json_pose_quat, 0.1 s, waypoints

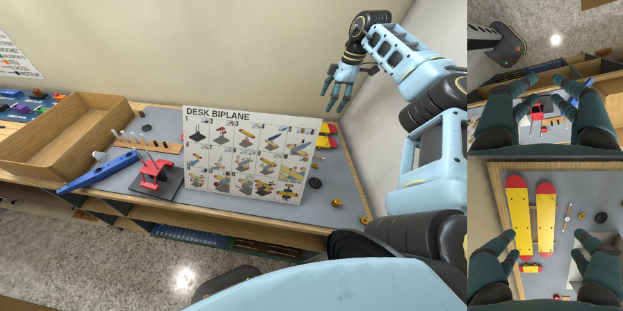R 507 -558 234, 0 0 -100, -87 50 0, 87, tips 19 -52 131, 19 52 131, -19 52 132, -19 -52 131. L 361 357 288, 0 0 -100, 71 70 0, 19, tips 19 18 131, 19 -18 131, -19 -18 131, -19 18 131. Base. Head -21 50. Camera 125 -27 574, 59 -23 -77, -35 -94 0
{"right": {"position": [0.507, -0.558, 0.234], "rotation": [0.000, 0.502, -0.865, -0.002], "gripper": 0.087, "thumb": [0.019, -0.052, 0.131], "index": [0.019, 0.052, 0.131], "middle": [-0.019, 0.052, 0.132], "ring": [-0.019, -0.052, 0.131]}, "left": {"position": [0.361, 0.357, 0.288], "rotation": [0.001, 0.385, 0.923, 0.000], "gripper": 0.019, "thumb": [0.019, 0.018, 0.131], "index": [0.019, -0.018, 0.131], "middle": [-0.019, -0.018, 0.131], "ring": [-0.019, 0.018, 0.131]}, "base": [0.000, 0.000, 0.000], "head": [-0.361, 0.880]}

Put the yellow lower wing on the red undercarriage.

{"right": {"position": [0.506, -0.558, 0.174], "rotation": [-0.001, 0.506, -0.862, -0.003], "thumb": [0.019, -0.053, 0.131]}, "left": {"position": [0.362, 0.357, 0.289], "middle": [-0.019, -0.018, 0.132], "ring": [-0.019, 0.018, 0.132]}}
